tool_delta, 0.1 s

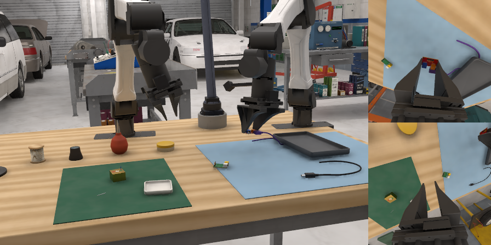R -42 210 986, 31 95 8, 93 -32 20, 24. L 172 284 1100, -9 99 -11, 87 13 47, 34. Camera 341, -1 23 97, 100 3 0

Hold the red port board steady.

R499520505494500498500 L505512474526500499496
